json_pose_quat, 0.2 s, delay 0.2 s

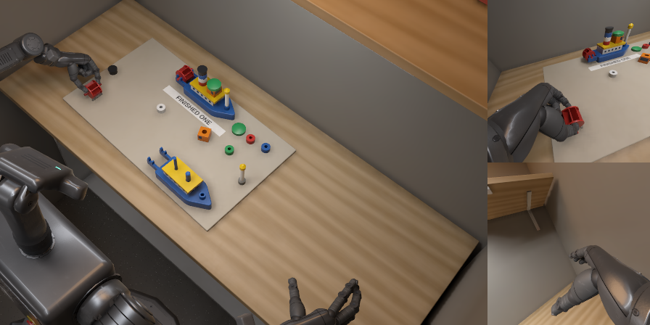R 327 -471 405, 86 38 -33, 49 -80 34, 96, tips 15 -12 123, 21 106 124, 4 106 125, -13 107 122, -28 104 102. L 487 499 56, -1 -48 -88, -100 2 0, 19, tips 15 -22 124, 15 -68 126, 6 -43 67, -10 -40 60, -21 -40 54. Base. Camera -60 -574 1405, 41 33 -85, 67 -74 3
{"right": {"position": [0.327, -0.471, 0.405], "rotation": [0.014, -0.754, -0.315, -0.577], "gripper": 0.096, "thumb": [0.015, -0.012, 0.123], "index": [0.021, 0.106, 0.124], "middle": [0.004, 0.106, 0.125], "ring": [-0.013, 0.107, 0.122], "little": [-0.028, 0.104, 0.102]}, "left": {"position": [0.487, 0.499, 0.056], "rotation": [0.177, 0.678, -0.693, 0.172], "gripper": 0.019, "thumb": [0.015, -0.022, 0.124], "index": [0.015, -0.068, 0.126], "middle": [0.006, -0.043, 0.067], "ring": [-0.010, -0.040, 0.060], "little": [-0.021, -0.040, 0.054]}, "base": [0.000, 0.000, 0.000]}

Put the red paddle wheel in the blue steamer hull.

{"left": {"position": [0.485, 0.487, 0.068], "gripper": 0.005, "thumb": [0.016, -0.032, 0.122], "index": [0.017, -0.057, 0.123], "middle": [0.006, -0.043, 0.064], "ring": [-0.010, -0.041, 0.057], "little": [-0.021, -0.041, 0.052]}}
